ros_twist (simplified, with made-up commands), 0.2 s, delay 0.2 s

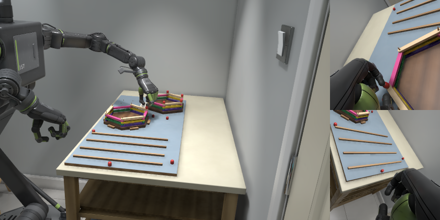R 351 -343 140, 1 0 -100, 76 65 1, 8, tips 18 30 107, 18 64 108, 7 43 74, -10 40 66, -21 39 60. L 536 243 72, 1 -2 -100, -71 71 -2, 7, tips 18 -30 106, 18 -61 104, 7 -43 74, -10 -40 65, -22 -39 59. Base. Camera 760 -1135 557, -9 94 -34, 99 11 5

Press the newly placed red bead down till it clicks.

right_twist: {linear: {x: 0.000, y: 0.000, z: 0.000}, angular: {x: 0.00, y: 0.00, z: 0.00}}
right_gripper: {position: 0.009}
right_thumb: {thumb_x: 0.000, thumb_y: 0.000, thumb_z: 0.000}
right_index: {index_x: 0.000, index_y: 0.000, index_z: 0.000}
right_middle: {middle_x: 0.000, middle_y: 0.000, middle_z: 0.000}
right_ring: {ring_x: 0.000, ring_y: 0.000, ring_z: 0.000}
right_little: {little_x: 0.000, little_y: 0.000, little_z: 0.000}
left_twist: {linear: {x: -0.001, y: 0.001, z: 0.023}, angular: {x: 0.00, y: 0.00, z: 0.00}}
left_gripper: {position: 0.010}
left_thumb: {thumb_x: 0.000, thumb_y: 0.000, thumb_z: 0.000}
left_index: {index_x: -0.002, index_y: -0.005, index_z: 0.003}
left_middle: {middle_x: 0.000, middle_y: 0.000, middle_z: 0.000}
left_ring: {ring_x: 0.000, ring_y: 0.000, ring_z: 0.000}
left_little: {little_x: 0.000, little_y: 0.000, little_z: 0.000}
cmd_vel: {linear: {x: 0.000, y: 0.000}, angular: {z: 0.00}}
